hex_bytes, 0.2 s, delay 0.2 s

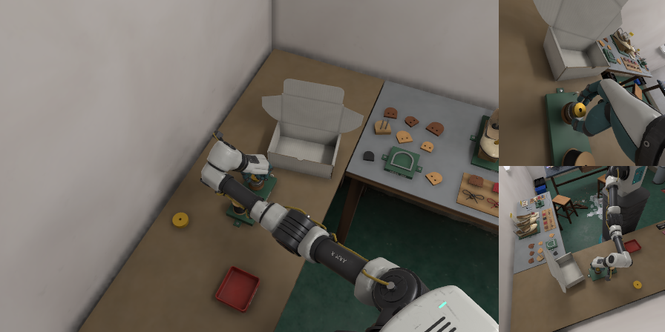R -29 1162 780, -1 100 -1, 91 1 41, 37, tips 15 21 124, 23 73 126, 6 72 126, -10 40 66, -21 40 59. Base. Camera 2051, -3 82 58, 100 4 0

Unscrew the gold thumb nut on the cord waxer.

7FE7FE8017FF7FC79FE0B8007D380180181E8018007F4801800800800800800800800800800
